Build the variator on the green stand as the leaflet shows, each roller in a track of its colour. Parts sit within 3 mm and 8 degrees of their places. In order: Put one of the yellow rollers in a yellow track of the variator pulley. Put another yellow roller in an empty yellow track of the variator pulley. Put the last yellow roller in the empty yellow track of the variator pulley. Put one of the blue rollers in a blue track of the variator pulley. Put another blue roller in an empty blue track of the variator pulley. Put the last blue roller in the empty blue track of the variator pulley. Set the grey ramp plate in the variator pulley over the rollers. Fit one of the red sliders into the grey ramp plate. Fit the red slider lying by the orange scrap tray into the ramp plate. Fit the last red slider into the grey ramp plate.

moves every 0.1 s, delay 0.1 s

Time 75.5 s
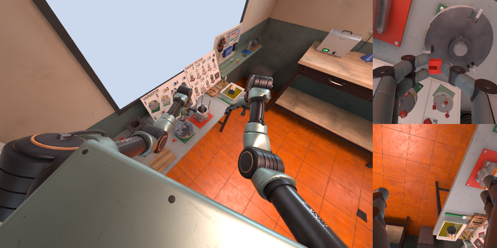C557 R578641357502600510410498544126t500425646i512574647m488574647e558598274 L501678380499600500464500407015t500516646i512485647m488484646e468613305

L503512501500491499500
L500503499
hold
L500499498501500500500
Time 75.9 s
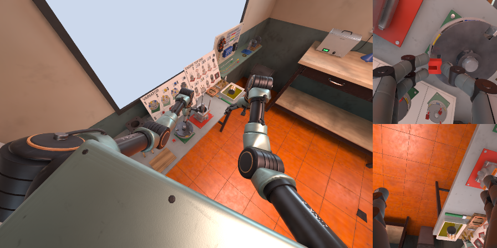C557 R578641356502600510410498544126t500425646i512574647m488574647e558598274 L503682381500600500476500403015t500516646i512485647m488484646e471610308

hold
hold
L499498498499501498500
L498497498498502496500
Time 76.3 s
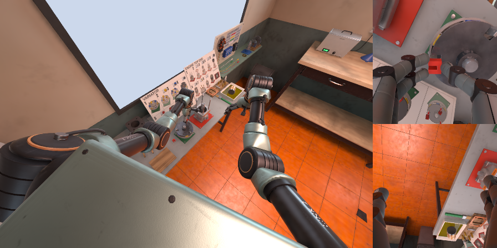C557 R577641357502600510410498544126t500425646i512574647m488574647e558598274 L503682381500600500476500403015t500516646i512485647m488484646e471611308

L498498499
L500501499
L501505498
L501509498
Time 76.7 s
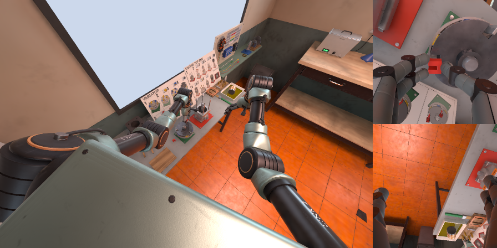C557 R578641357502600510410498544126t500425646i512574647m488574647e558598274 L503683381503600498474499403015t500516646i512485647m488484646e470611309

L500510498
L500508498
L500503499
L500500499
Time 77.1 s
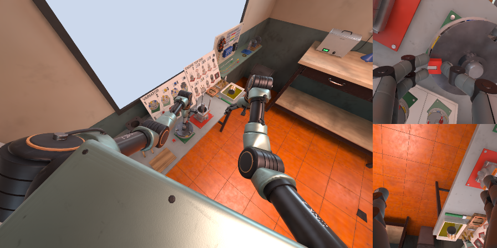C557 R578641357502600510410498544126t500425646i512574647m488574647e558598274 L503687380503600498474499403015t500516646i512485647m488484646e470610310

hold
hold
Lt500511500i500489500m500489500
Lt500517499i500486499m500487499
Lt500518498i500487499m500486499
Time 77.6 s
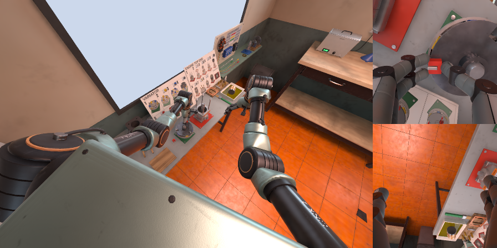C557 R578641357502600510410498544126t500425646i512574647m488574647e558598274 L503687381503600498474499403018t500518646i512483646m488483646e470609310

Lt500503499i500496500m500497500
Lt500496501i500503501m500503501
L499499496t500493502i500505501m500505501
Lm500504501
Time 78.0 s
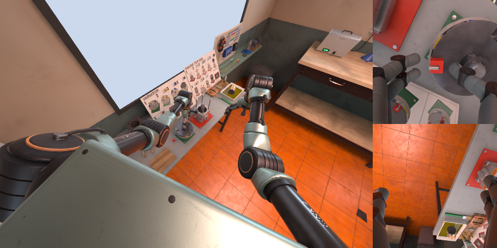C557 R578641356502600510410498544126t500425646i512574647m488574647e558598274 L503687381503600498474499403037t500527644i512473646m488473646e470609310

hold
hold
hold
hold
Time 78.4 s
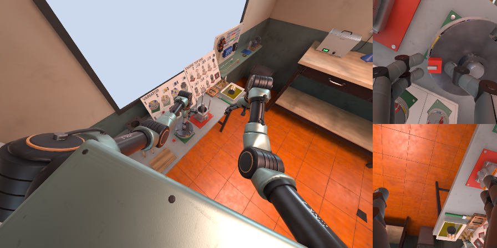C557 R578641357502600510410498544126t500425646i512574647m488574647e558598274 L503687381503600498474499403028t500522646i512477647m488477647e470610310

hold
L500492498
L497485498
L487482496
L475482493
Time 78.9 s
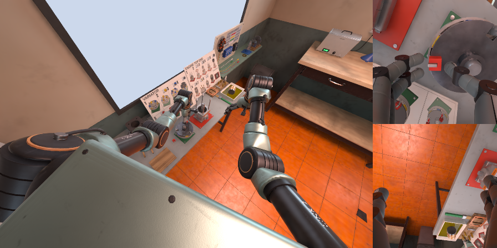C557 R578641357502600510410498544126t500425646i512574647m488574647e558598274 L502684381503600499474499403028t500522646i512477647m488477647e470610309

L460484491
L447485488500499500500
L442487487
L440488487500499500500
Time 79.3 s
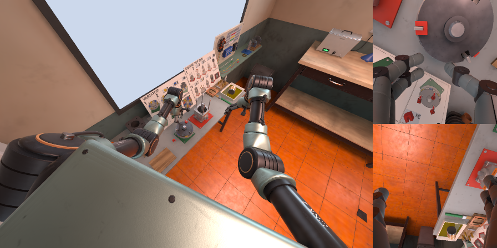C557 R577641356502600510410498544126t500425646i512574647m488574647e558598274 L486678377503600499475500403028t500522646i512477647m488477647e456618303

L441489487500498501500
L439490486
L440491486500499500500
L441491487500499500500
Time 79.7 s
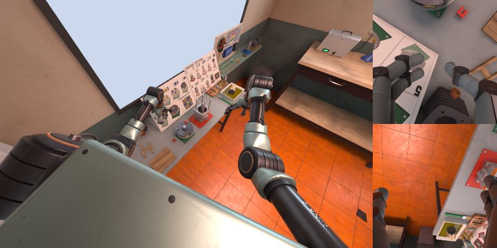C557 R578641357502600509410498544126t500425646i512574647m488574647e559598274 L460673372502600499477500403028t500522646i512477647m488477647e432619297

L439490486500498501500
L438490486
L439491486500498500500
L440491486
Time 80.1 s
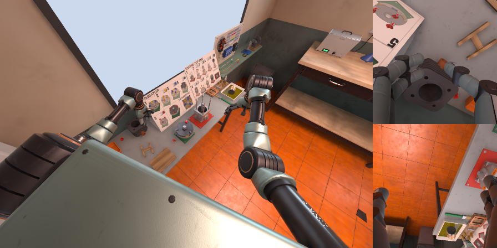C557 R578641357502600510410498544126t500425646i512574647m488574647e559598274 L434670367502600500478500402028t500522646i512477647m488477647e405608292

L439493486500499501500
L439497486500499501500
L441505487500498500500
L444513488
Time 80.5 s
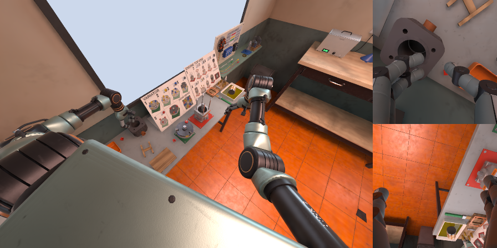C557 R578641357502600510410498544126t500425646i512574647m488574647e559598275 L407668362501600500480500402028t500522646i512477647m488477647e384585289

L448526489500499501500
L457537490501499501500
L470546492
L483548494500499501500
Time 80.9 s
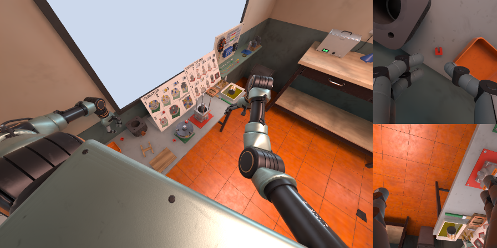C557 R578641357502600510410498544126t500425646i512574647m488574647e559598275 L385679358501600500482500402028t500522646i512477647m488477647e382583286

L495539496
L501528497
L503514499
hold
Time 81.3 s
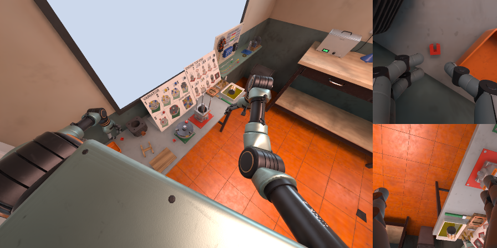C557 R578641357502600510410498544126t500425646i512574647m488574647e559598274 L380696356501600500483500401028t500522646i512477647m488477647e393599287

L501499498
hold
hold
hold
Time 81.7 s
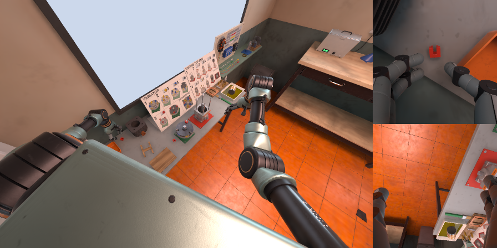C557 R578641357502600510410498544126t500425646i512574647m488574647e559598275 L380697356500600500483500401028t500522646i512477647m488477647e394600288

hold
L502498499
hold
hold
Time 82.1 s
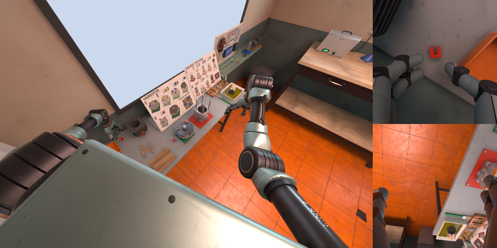C557 R578641357502600510410498544126t500425646i512574647m488574647e559598274 L380697356500600500483500401028t500522646i512477647m488477647e394600287

hold
L502507497501496498500
L503515496501492497500
L502518497501492497500
L500518498501493497500
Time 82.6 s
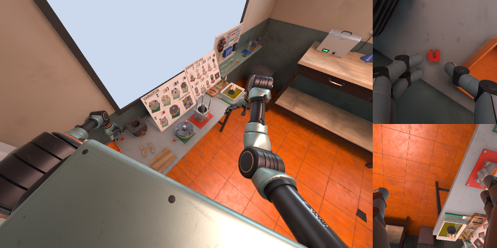C557 R578641357502600510410498544126t500425646i512574647m488574647e559598275 L381701356503600501489501401028t500522646i512477647m488477647e396602288

L500515499
L501510499501498500500
L501504499
L501500498500500500500
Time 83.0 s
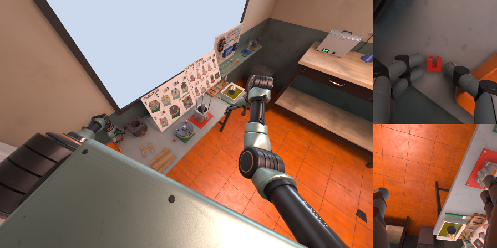C557 R578641357502600510410498544126t500425646i512574647m488574647e559598274 L381708356505600502496502400028t500522646i512477647m488477647e402605292

hold
hold
Lt500495500i500507500m500506500
hold
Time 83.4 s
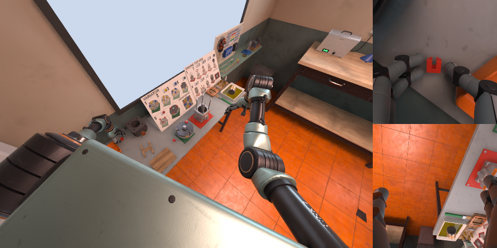C557 R578641357502600510410498544126t500425646i512574647m488574647e559598275 L381708356505600502496502400027t500522646i512477647m488477647e402606293

hold
Lt500499500
hold
Lt500499499i500502500
Lt500498499i500503499m500501500
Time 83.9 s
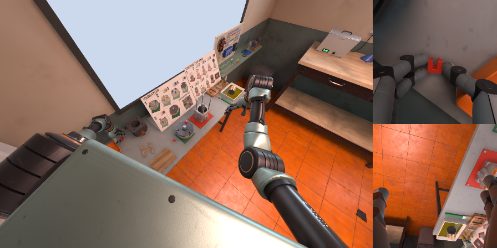C557 R578641357502600510410498544126t500425646i512574647m488574647e559598274 L381708356505600502496502400018t500518646i512483647m488483647e402606292

hold
Lt500497499i500503499
hold
Lt500496499
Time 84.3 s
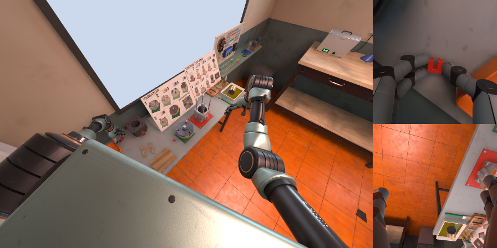C557 R578641357502600510410498544126t500425646i512574647m488574647e559598274 L381708356505600502496502400017t500518645i512484647m488483647e402606292

Lm500502499
L500496499m500503499
L500486499500503500500
L501473498500507500500
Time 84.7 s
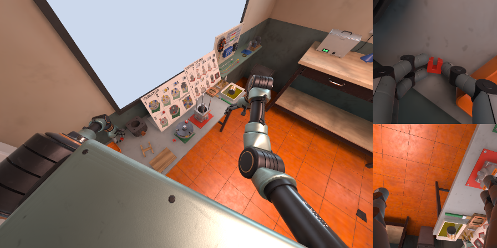C557 R578641357502600510410498544126t500425646i512574647m488574647e559598274 L381708356505600502496502400017t500517645i512484647m488483647e402605292

L503459498501514500500
L506449499500521500500
L512443500500528500500
L518445500500531500500
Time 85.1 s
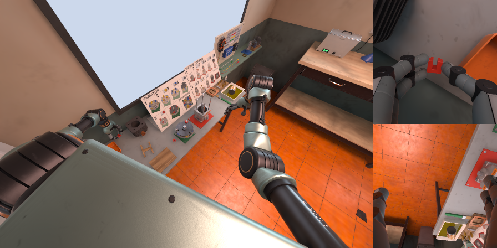C557 R578641357502600510410498544126t500425646i512574647m488574647e559598275 L382692356505600501476502403017t500517645i512484647m488483647e389595286

L527450501499532500500
L535455502499534500500
L542465502499536500500
L547475501500536500500
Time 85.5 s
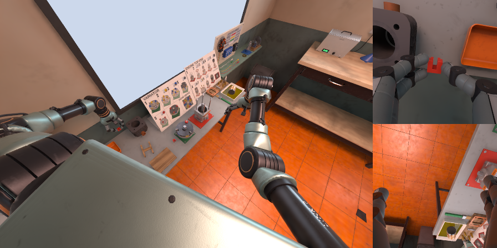C557 R578641357502600509410498544126t500425646i512574647m488574647e559598275 L393671357504600498434501425017t500517645i512484647m488483647e380574289

L548486501500534499500
L549493502500535500500
L549500503500535500500
L550504503500535500500
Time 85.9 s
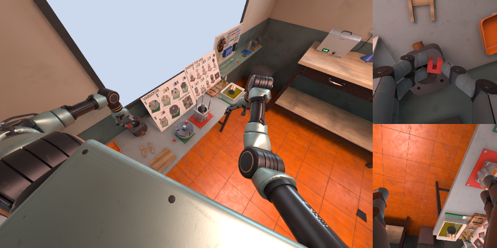C557 R578641357502600510410498544126t500425646i512574647m488574647e559598275 L413665358502600496405501470017t500517645i512484647m488483647e384584289

L551507503500535500500
L552508503500535501500
L551508502500534501500
L551508502501535500500
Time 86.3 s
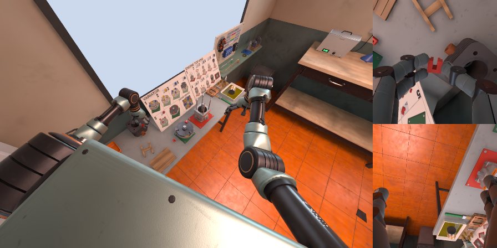C557 R578641357502600510410498544126t500425646i512574647m488574647e559598274 L435668360499600495403501522017t500517645i512484647m488483647e403608289

L553509502501536500500
L554510502500535501500
L554511502500533501500
L555511503501532500500
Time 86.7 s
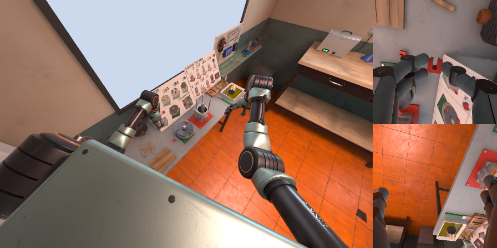C557 R578641357502600510410498544126t500425646i512574647m488574647e559598274 L458672361497600496427500568016t500517645i512484647m488483647e429621290

L552512503501528500500
L549514502501525500500
L535513501501518500500
L523512500501512500500
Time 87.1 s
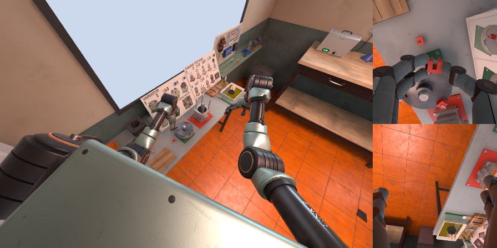C557 R578641357502600510410498544126t500425646i512574647m488574647e558598274 L480678363495600498462500592016t500517645i512484647m488483647e452625290

L510507500
L502502499500501500500
L499499499
hold
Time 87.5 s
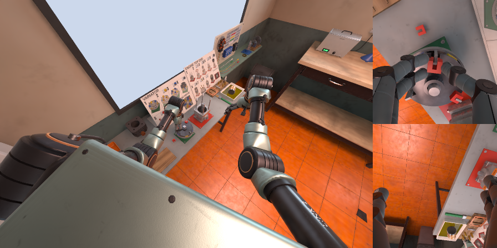C557 R578641357502600510410498544126t500425646i512574647m488574647e558598274 L486682363495600499472500596016t500517645i512484647m488483647e458624290

hold
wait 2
L499499499
hold
hold
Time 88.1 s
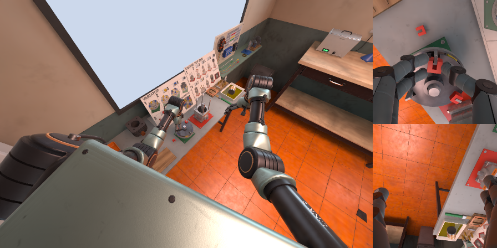C557 R578641357502600510410498544126t500425646i512574647m488574647e558598274 L486682363495600499472500596016t500517645i512484647m488483647e457624291

hold
L500500499498496499500
L501501500497493499500
L501501501498494500500
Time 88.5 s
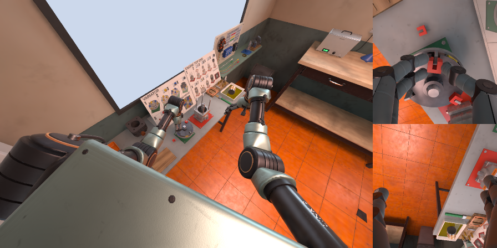C557 R578641357502600510410498544126t500425646i512574647m488574647e558598275 L486682364496600497468502595016t500517645i512484647m488483647e457624291

L501502500
L501505499
L500509498
L500510498
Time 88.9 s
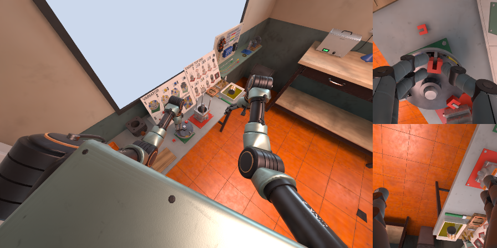C557 R578641357502600510410498544126t500425646i512574647m488574647e558598274 L486684364496600495465503594016t500517645i512484647m488483647e458623293

L500509498
hold
L500500499
hold
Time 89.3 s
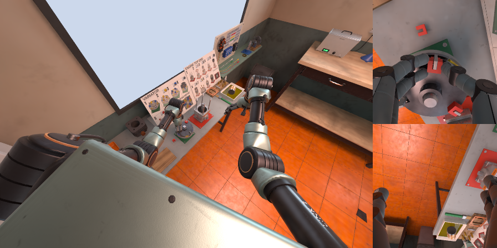C557 R578641357502600510410498544126t500425646i512574647m488574647e558598274 L486688364496600495465503594016t500517645i512484647m488483647e458623293

hold
Lt500511500i500489500m500492500
Lt500517499i500487499m500487499
Lt500519499i500486499m500487500
Li500497500m500497500
Lt500497500i500503500m500503500
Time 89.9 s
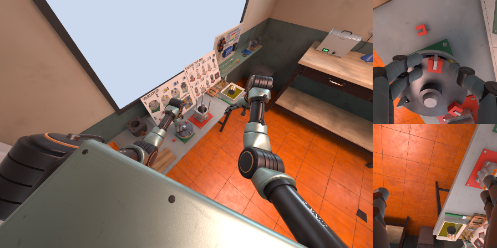C557 R578641357502600510410498544126t500425646i512574647m488574647e558598274 L486688364496600495465503594041t500531645i512473646m488473646e458623293

Lt500490501i500506501m500505500
Lt500489501m500504500
hold
Lt500494500
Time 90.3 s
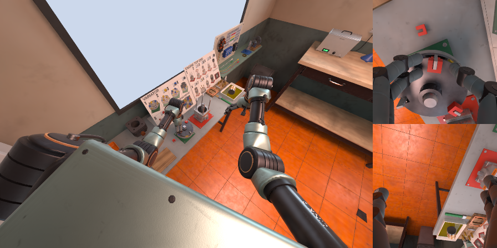C557 R578641357502600510410498544126t500425646i512574647m488574647e558598274 L486688364496600495465503594034t500527645i512476647m488476646e458623293

Lt500494500
hold
Lt500501500
L500498499t500505500
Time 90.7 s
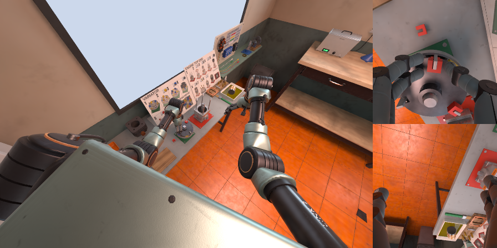C557 R578641357502600510410498544126t500425646i512574647m488574647e558598274 L486688364496600495465503594026t500520645i512477647m488477646e458623293

L500492499t500506500
L499484497
L495479491501497499500t500501500
L491479484501493499500t500499500
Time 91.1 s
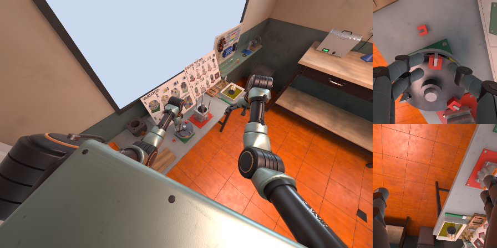C557 R578641357502600509410498544126t500425646i512574647m488574647e558598274 L486683363496600496464503593032t500526645i512477647m488477646e458623292

L487491478501490499500t500498500
L485506476501488499500
L488526480502485498500
L493538487503484498500
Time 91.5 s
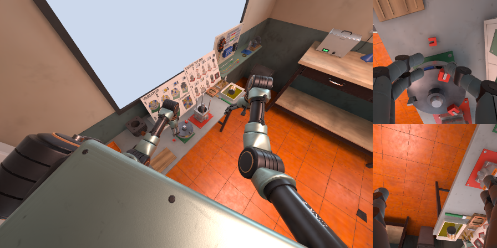C557 R578641357502600510410498544126t500425646i512574647m488574647e558598275 L481682355498600498450501587030t500524645i512477647m488477646e450627285

L497537493502488499500
L499527497501492499500
L500514498
L500504498
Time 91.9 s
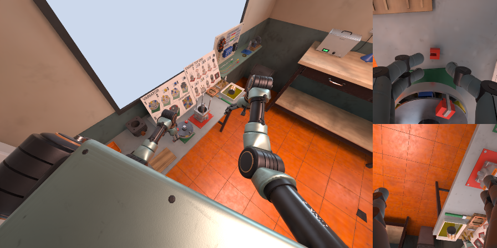C557 R578641357502600510410498544126t500425646i512574647m488574647e559598274 L479697352501600499437501577030t500524645i512477647m488477646e448628280

hold
hold
L500507500
L501515501501500501500
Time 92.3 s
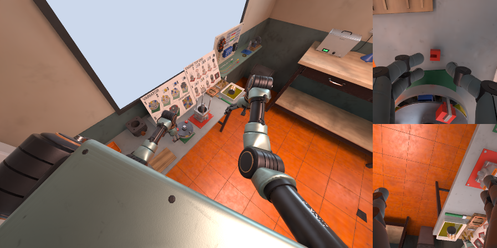C557 R578641357502600510410498544126t500425646i512574647m488574647e559598275 L479698353501600500437501577030t500524645i512477647m488477646e448628279

L501519500
L501519499
L500515499
L499509499
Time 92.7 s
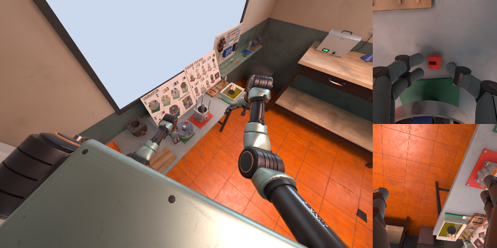C557 R578641357502600510410498544126t500425646i512574647m488574647e558598274 L479706353500600500437500577030t500524645i512477647m488477646e450628280

L499504499
hold
hold
Lt500492500i500507500m500506500
hold
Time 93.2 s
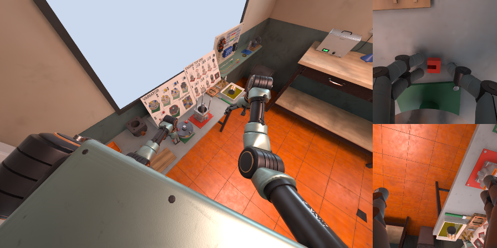C557 R578641357502600510410498544126t500425646i512574647m488574647e559598275 L479708353500600500437500577029t500524645i512477647m488478646e451628281

hold
hold
Lt500498500
Lt500497500i500501499m500502500
Lt500496500i500502499m500503501
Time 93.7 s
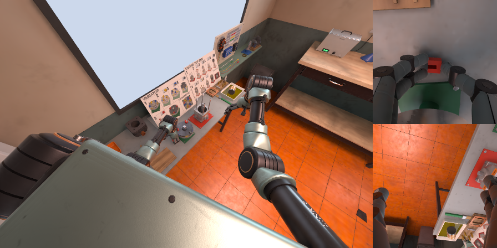C557 R578641357502600510410498544126t500425646i512574647m488574647e559598274 L479708353500600501437500577017t500517646i512483647m488483646e450628281

Lt500496499m500504500
Li500503499m500505500
Lt500496498m500505499
Lt500497497i500504498m500505498
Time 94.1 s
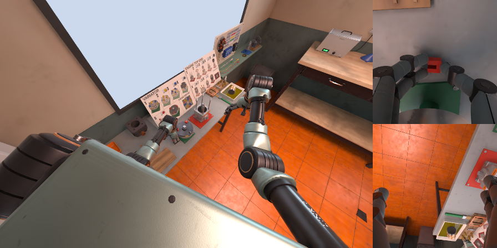C557 R578641357502600510410498544126t500425646i512574647m488574647e559598275 L479708353500600501437500577015t500516646i512483647m488483648e450628281

Lm500505497
L500498499t500496497i500504499m500505496
L501488499
L501476499500499500500
